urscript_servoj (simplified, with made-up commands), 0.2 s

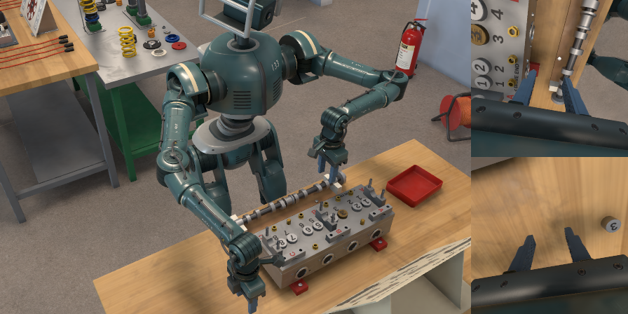R joints 84 34 -94 46 92 -81 -77, 611 -337 88, 0 1 -100, 100 0 0, 50. L joints 85 33 -86 114 87 -93 -10, 389 90 157, 0 1 -100, -100 0 0, 44. Torso joints 418. Base. Camera 1218 -696 1162, -67 37 -64, 50 87 -2
right: servoj([1.4583, 0.5867, -1.6322, 0.8063, 1.5982, -1.4171, -1.3484])
right: rq_move(140)
left: servoj([1.4811, 0.5766, -1.4959, 1.9879, 1.5109, -1.6300, -0.1669])
left: rq_move(154)
set_torso([0.418])
set_base([0.000, 0.000, 0.0000])

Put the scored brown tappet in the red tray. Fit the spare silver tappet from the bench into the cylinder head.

right: servoj([1.4321, 0.5700, -1.6288, 0.7777, 1.5896, -1.3901, -1.3598])
left: servoj([1.4843, 0.5770, -1.4925, 1.9809, 1.5150, -1.6327, -0.1736])
